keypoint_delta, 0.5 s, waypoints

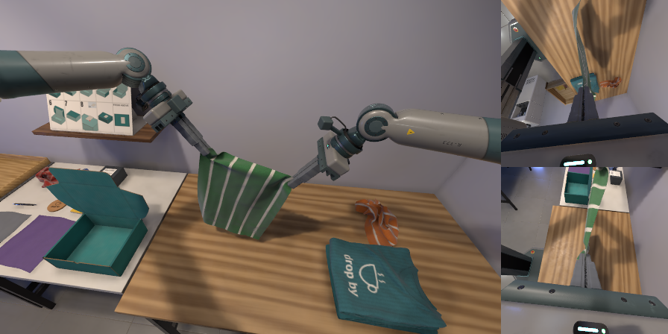R 127 413 417, -55 82 12, 20 -1 98, 2. L -132 333 472, 56 82 -12, 29 -5 96, 2. Base. Head 8 40. Camera 1666, 0 65 76, 100 0 0

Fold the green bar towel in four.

R468466468565530483562532475 L467544452523482496525478486 B500500500 E499501
